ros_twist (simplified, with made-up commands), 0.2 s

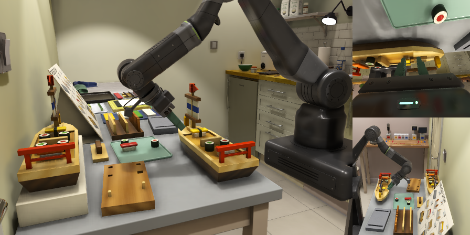R 250 410 92, -6 -64 -77, 99 -10 0, 29. Base. Camera -535 784 337, 88 -41 -25, -43 -90 -3

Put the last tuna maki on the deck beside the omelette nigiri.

twist: {linear: {x: 0.159, y: 0.131, z: -0.050}, angular: {x: 0.49, y: -0.03, z: 0.02}}
gripper: {position: 0.036}
cmd_vel: {linear: {x: 0.000, y: 0.000}, angular: {z: 0.00}}
